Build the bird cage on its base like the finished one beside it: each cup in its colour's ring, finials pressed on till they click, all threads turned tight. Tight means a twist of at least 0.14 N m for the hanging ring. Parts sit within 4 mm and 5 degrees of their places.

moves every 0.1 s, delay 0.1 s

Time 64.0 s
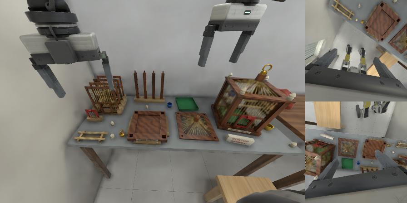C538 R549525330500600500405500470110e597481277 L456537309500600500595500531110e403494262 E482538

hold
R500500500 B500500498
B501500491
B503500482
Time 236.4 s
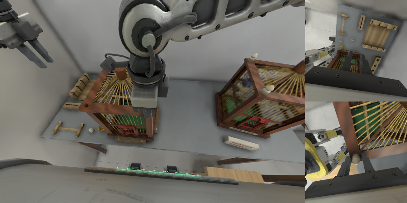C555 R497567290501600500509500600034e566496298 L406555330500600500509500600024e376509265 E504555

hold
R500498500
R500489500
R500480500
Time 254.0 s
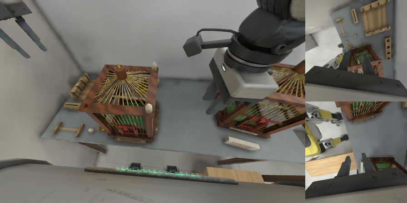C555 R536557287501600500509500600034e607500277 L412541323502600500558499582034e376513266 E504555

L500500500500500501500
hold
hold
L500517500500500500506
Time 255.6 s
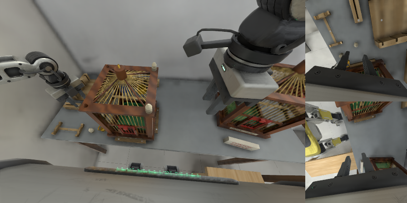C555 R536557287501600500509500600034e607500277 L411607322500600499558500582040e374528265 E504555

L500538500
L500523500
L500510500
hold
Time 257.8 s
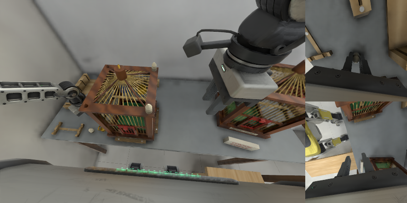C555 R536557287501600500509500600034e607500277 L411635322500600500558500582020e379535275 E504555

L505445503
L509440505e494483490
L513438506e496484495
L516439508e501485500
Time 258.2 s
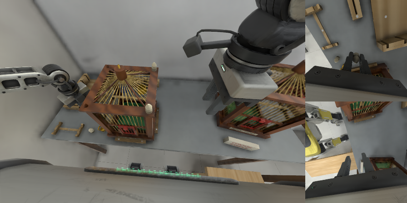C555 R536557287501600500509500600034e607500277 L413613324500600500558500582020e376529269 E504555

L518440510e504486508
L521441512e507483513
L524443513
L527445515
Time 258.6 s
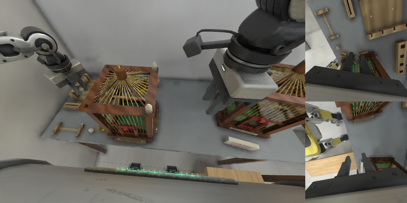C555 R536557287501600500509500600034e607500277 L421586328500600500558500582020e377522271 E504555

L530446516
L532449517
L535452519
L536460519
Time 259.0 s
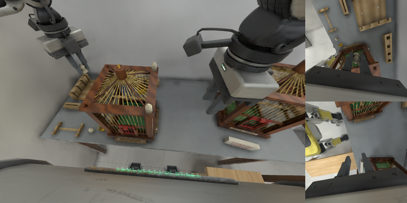C555 R536556287501600500509500600034e607500277 L433562335500600500558500582020e385513282 E504555

L534473518
L528492515e523489518
L520512512
L512523507
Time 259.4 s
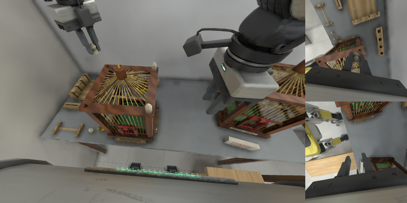C555 R536556287501600500509500600034e607500277 L449551343500600500558500582020e398506294 E504555

L505527503
L501522501
L500514500
L500507500
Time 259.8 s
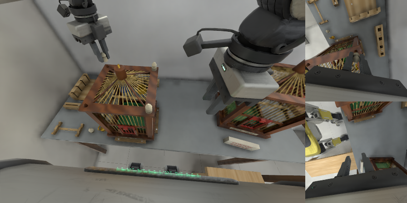C555 R536556287501600500509500600034e607500277 L451560344500600500558500582020e399509295 E504555

L499503500
hold
L500501500
hold
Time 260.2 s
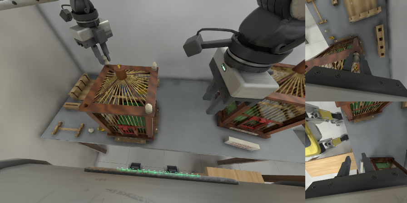C555 R536556287501600500509500600034e607500277 L451562344500600500558500582020e398510295 E504555

hold
hold
L500503499
L500507498
L500510498
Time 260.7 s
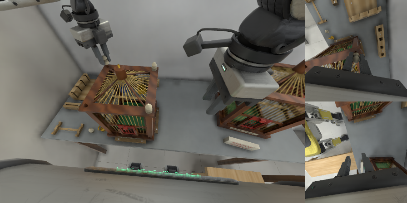C555 R536556287501600500509500600034e607500277 L451563344500600500558500582020e398510295 E504555

L500511499
L500511500
L500510500
L499514500
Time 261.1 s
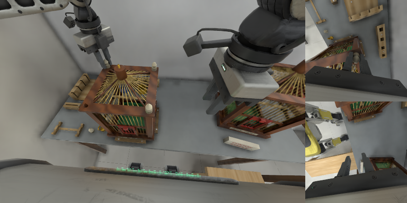C555 R536556287501600500509500600034e607500277 L451566344500600500558500582020e398512295 E504555

L499518500
hold
L499515499
L499507499
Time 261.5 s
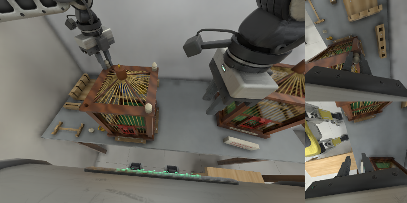C555 R536557287501600500509500600034e607500278 L451567344500600501558499582020e397512296 E504555

L499501499
L499499500
hold
hold
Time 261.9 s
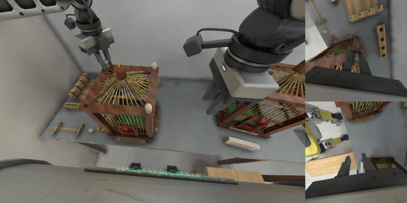C555 R536556287501600500509500600034e607500277 L451567344500600500558500582019e397512295 E504555

hold
L500499499500500500514
hold
hold
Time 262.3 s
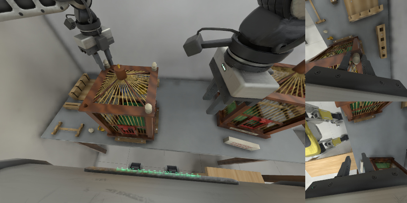C555 R536556287501600500509500600034e607500277 L451567344500600501558499582033e397512295 E504555

hold
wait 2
L500497500
L500483500
L500467500e503484498
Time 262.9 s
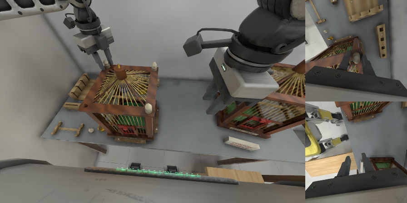C555 R536556287501600500509500600034e607500277 L451566343500600500558500582033e397512295 E504555

L498459498499503500500e502482496
L495462494499505499500e499485494
L489477488499507499500
L483494482498508498500
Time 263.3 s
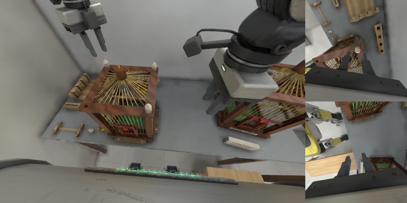C555 R536557287501600500509500600034e607500277 L450550342501600500562500579033e398506293 E504555

L477515475497511497500
L474532471497515497500
L473544469496518497500
L475548470495519497500
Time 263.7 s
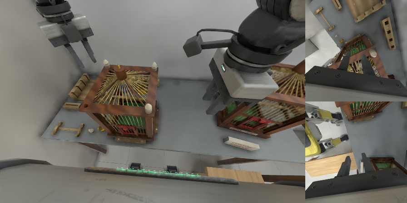C555 R536557287501600500509500600034e607500277 L440558331505600495576500565033e387511285 E504555

L476550471494520497500
L478552472494521497500
L479553473494522497500
L480553475494522498500e492512485
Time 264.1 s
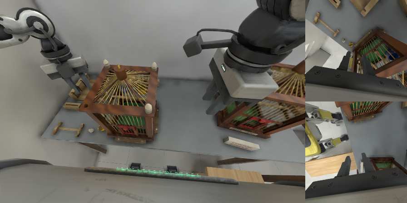C555 R536557287501600500509500600034e607500277 L429581318506599485592500539033e378521274 E504555

L481554476494520499500
L483555476494519499500
L484556477494518499500
L486554480495517500500
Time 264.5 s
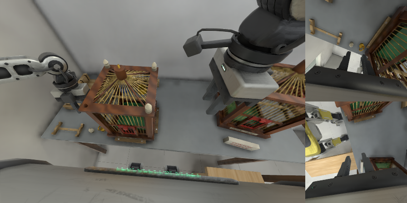C555 R536557287501600500509500600034e607500277 L421605307502597474600500510033e376527269 E504555

L491547484497513500500
L495537488498509500500
L497522493499505500500
L499509498
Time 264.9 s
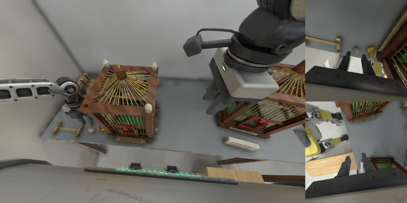C555 R536557287501600500509500600034e607500277 L418624301498595469600500492033e377533272 E504555

L500502500
hold
L500500500
hold
L500500500500500500506
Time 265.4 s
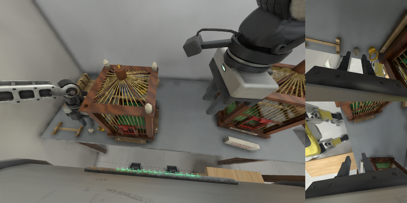C555 R536557287501600500509500600034e607500277 L417625300498595469600500491033e378534272 E504555

hold
L500502500
L500511496e503501505
L501521492
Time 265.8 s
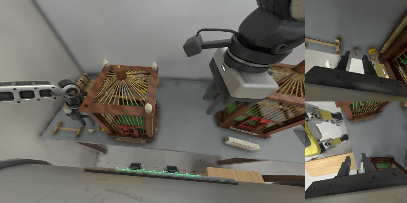C555 R536557287501600500509500600034e607500277 L417626300498595470600500491039e378534272 E504555

L500524492
L499521493
L500512496
hold
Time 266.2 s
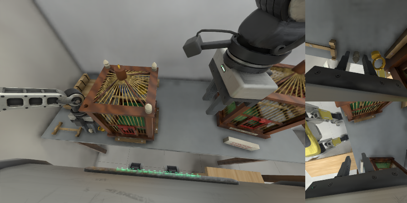C555 R536557287501600500509500600034e607500277 L417635297497595469600500491039e379536275 E504555

L500500500
hold
L500500500500501500460
hold
hold
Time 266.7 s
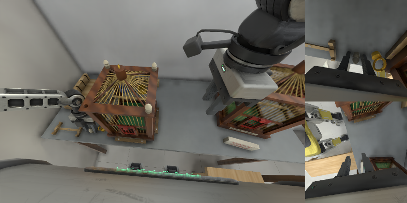C555 R536557287501600500509500600034e607500277 L417636297497595469600500491020e380537275 E504555

hold
L500497500
L500484500
L501469500
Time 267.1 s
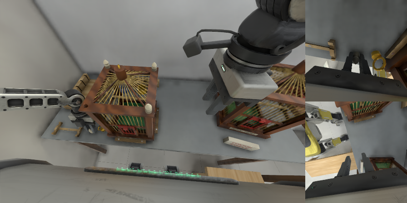C555 R536557287501600500509500600034e607500277 L418634297497595469600500490019e379537275 E504555

L502454500
L504444500
L507440499
L510440499
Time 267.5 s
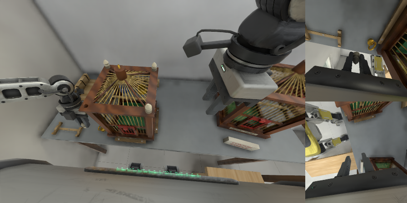C555 R536557287501600500509500600034e607500277 L419613297497595470600500490019e375531267 E504555

L512441499499499500500
L514441498
Re499500500 L516442498e502485504
L518442498
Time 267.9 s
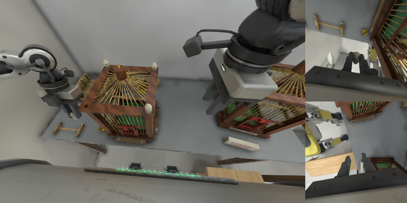C555 R536557287501600500509500600034e607500277 L424587296498595470600500491019e374526263 E504555

L520442498
L523444497
L526447497
L528451498
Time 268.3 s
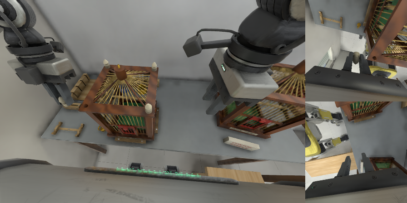C555 R536557287501600500509500600034e607500277 L433563295497595470600500491019e376519268 E504555

L528463498e516478522
L526479497e515481518
L520501498
L512519499
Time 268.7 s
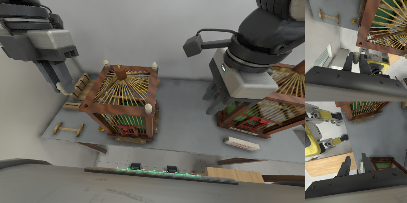C555 R536557287501600500509500600034e607500277 L444550294497595470600500491019e382510277 E504555

L506526499
L502524500
L500517500
L500510500
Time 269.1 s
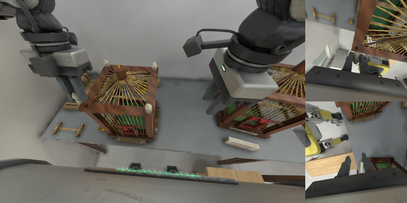C555 R536557287501600500509500600034e607500277 L447560294497595469600500491019e383513280 E504555

L500505500
hold
hold
L500500501
hold
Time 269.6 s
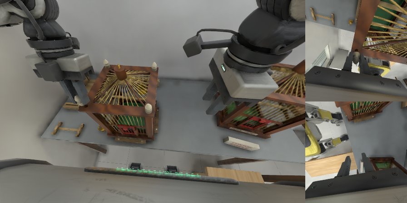C555 R536557287501600500509500600034e607500277 L447562294497595469600500491019e383514280 E504555

hold
L500504499
L501508499
L501510500
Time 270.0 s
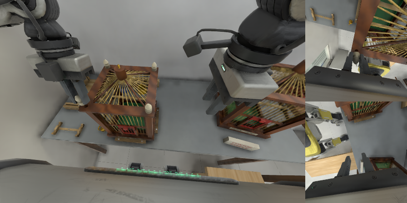C555 R536557287501600500509500600034e607500277 L447562294497595469600500491019e383514280 E504555

L500510500
L500511500
L500511500
L500514500
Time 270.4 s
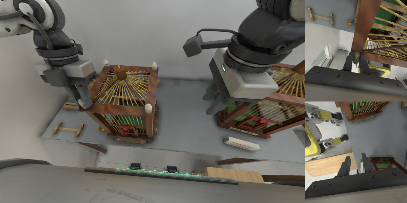C555 R536557287501600500509500600034e607500277 L447566294497595469600500491019e383516280 E504555

L499517500e500503500
hold
hold
L499508499
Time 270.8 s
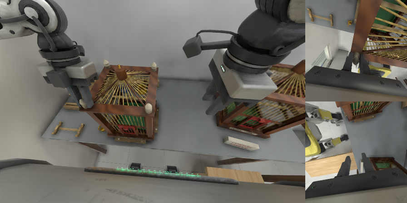C555 R536557287501600500509500600034e607500278 L447567294497595469600500491019e383516281 E504555

L499502499
L499501499
hold
hold
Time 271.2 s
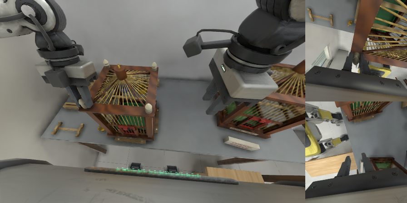C555 R536557287501600500509500600034e607500277 L447567294498595469600500491019e383515280 E504555

hold
L500501500500500501515
hold
hold
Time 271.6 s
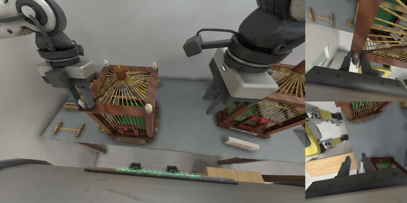C555 R536557287501600500509500600034e607500277 L447567294497595470600500491034e383515280 E504555

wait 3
L500498501
L500484505
L501468510
L499461514499496500500
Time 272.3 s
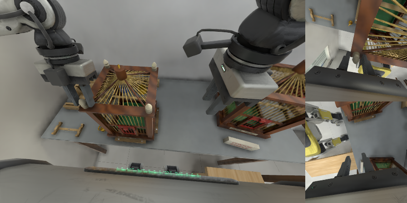C555 R536557287501600500509500600034e607500277 L447564295497595470600500491034e383515280 E504555

L496463516498493500500e505485501
L489478515498491500500
L482497514498490500500
L475521512497486500500
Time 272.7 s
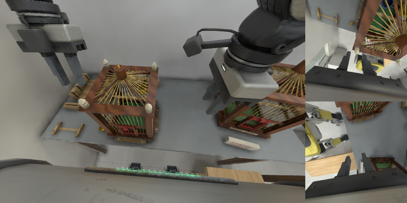C555 R536556287501600500509500600034e607500277 L444549302500594467600500502034e384510280 E504555

L471539509496481500500
L472550506495477499500
L476555503495475498500
L480558502495473498500
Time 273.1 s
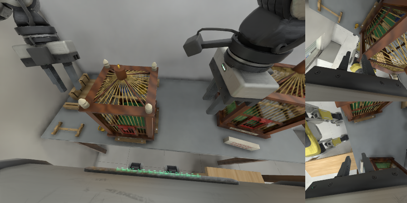C555 R536556287501600500509500600034e607500277 L433564305510592463596500527034e378518273 E504555

L483558500495473498500
L487559499496474497500e493513482
L491560498497475497500e495510487
L495561496497477497500e498511493
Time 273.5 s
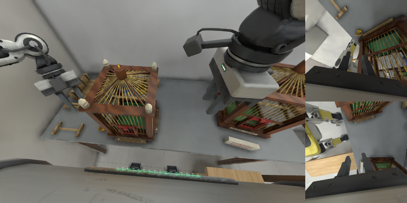C555 R536557287501600500509500600034e607500277 L426590305529589464578500563034e374526265 E504555

L500559495498479497500e500511499
L504550495499483497500
L507537495499488498500
L506522497500494499500
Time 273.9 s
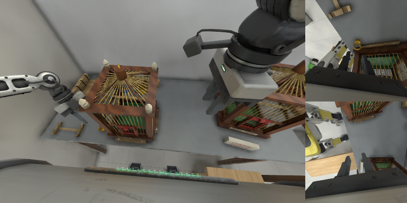C555 R536557287501600500509500600034e607500277 L425615303543585471555500584034e374531264 E504555

L503509499
L501502499500499500500
hold
L500500500
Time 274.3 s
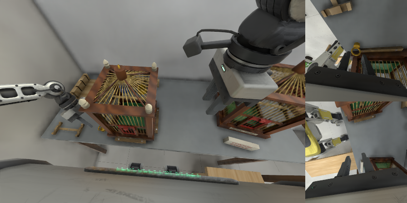C555 R536557287501600500509500600034e607500277 L427621302546585474550500587034e374532265 E504555

hold
L500500501500500500518
hold
hold
hold
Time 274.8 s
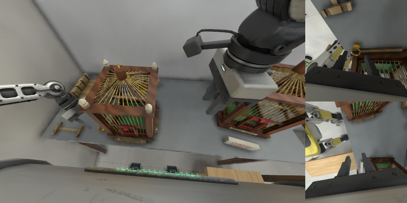C555 R536557287501600500509500600034e607500277 L427621303546585474549500587052e374532265 E504555

L501502499
L507511496
L512521493
L513524492501499500500
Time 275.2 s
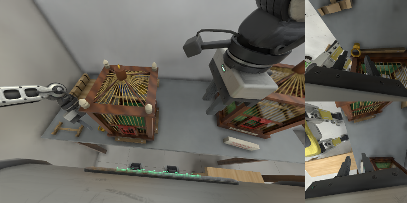C555 R536557287501600500509500600034e607500277 L429624301546585474549500587052e375533266 E504555

L511520494
L507511497
L502504499
hold
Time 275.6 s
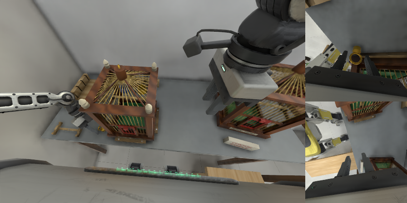C555 R536557287501600500509500600034e607500277 L433631299546585475549500587052e377536269 E504555

hold
L500500500500500500460
L500500500500500500460
L500500500500500500460
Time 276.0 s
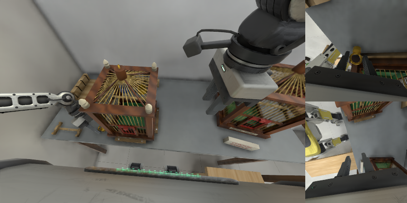C555 R536557287501600500509500600034e607500277 L433631299546585475549500587037e377536269 E504555

hold
L500497501
L499484507500496500500
L497469516500492500500
L495456527500486500500
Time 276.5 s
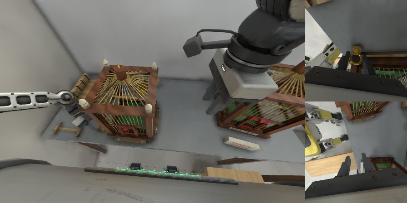C555 R536557287501600500509500600034e607500277 L433627301547585477545499589037e375534266 E504555

L494449536499481499500
L495446539500477499500
L497445539500474500500
L499444538500472500500
